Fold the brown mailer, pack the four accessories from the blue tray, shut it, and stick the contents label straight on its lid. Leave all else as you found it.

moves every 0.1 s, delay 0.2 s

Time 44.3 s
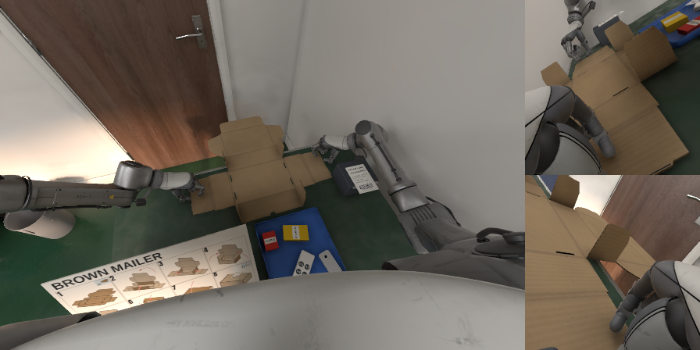C558 R565681383478597502416480551014t516528624i518569624m507547580r489543572e602625286 L437681337522597496407520469015t516473624i518431624m507453580r489456572e367577283 E491557

R507504502 L492504496t501495498
R499505499500500501500t500499500 L500505499t500502500
R492503497501493501500t500497500 L508503502500500499500t499504500
R490500495502490501500 L511500503501500498500
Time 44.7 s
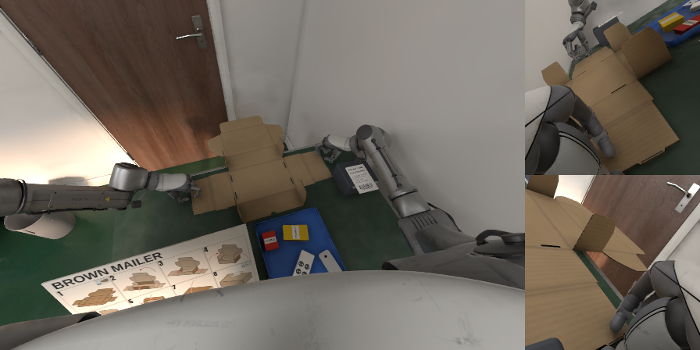C558 R567682385478597505423479560007t517535622i518569624m507547580r489543572e602627283 L434682336523597496407521469006t517464622i518431624m507453580r489456572e366577282 E491557

R492498494506492501500 L508498501507500498500
R494497494511496501500 L505496499512500497500
R496494495510499503500 L502493498510500495500
R497489497506500505500t501505500 L501489499506500494500t501493500
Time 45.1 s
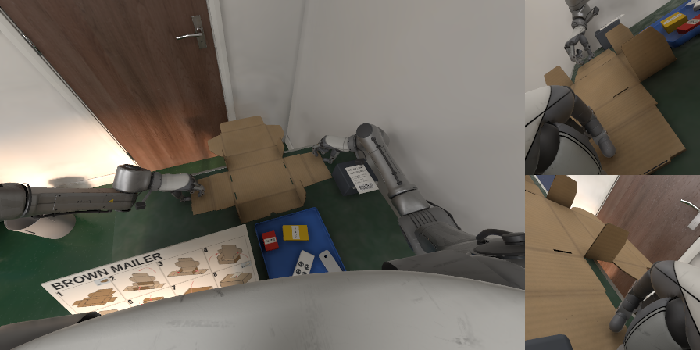C558 R565682384476597509417475550013t516528623i518569624m507547580r489543572e602627284 L437682337525597502408524471015t516473622i518431624m507453580r489456572e366580280 E491557

R497480498502498505500t501506499 L503481501503500495500t501492499
R495473497501495504500t501508499 L506473501501500496500t502490498
R492470496501489502500t502509498 L510467502t502489498
R490472494500484501500t502509498 L514463503t502488498
